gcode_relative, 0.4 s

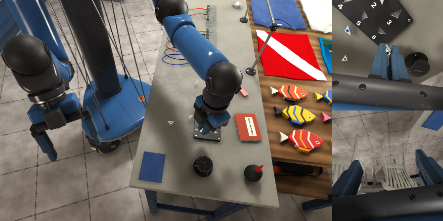R 569 -313 159, 51 -10 -85, 26 97 4, 94. L 693 21 69, 0 0 -100, 99 -16 0, 9. Camera 854 -272 623, -43 36 -83, 61 79 3

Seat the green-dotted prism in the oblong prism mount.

T2 G91 G1 X11.5 Y40.1 Z-16.0 A0.0 B-0.3 C-41.9 S0.2
